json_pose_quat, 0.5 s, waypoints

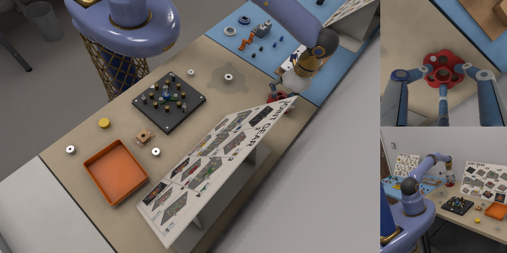R 682 166 875, -1 0 -100, 99 17 -1, 49, tips 0 -33 146, 28 16 146, -29 16 146. Base. Camera 736 -418 1517, -30 36 -88, 73 68 3
{"arm": {"position": [0.682, 0.166, 0.875], "rotation": [0.005, -0.644, -0.765, 0.001], "gripper": 0.049, "thumb": [0.000, -0.033, 0.146], "index": [0.028, 0.016, 0.146], "middle": [-0.029, 0.016, 0.146]}, "base": [0.000, 0.000, 0.000]}

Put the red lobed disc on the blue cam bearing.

{"arm": {"position": [0.682, 0.166, 0.872], "rotation": [0.004, -0.644, -0.765, 0.002], "gripper": 0.037, "thumb": [0.000, -0.029, 0.147], "index": [0.022, 0.013, 0.146], "middle": [-0.021, 0.012, 0.146]}}
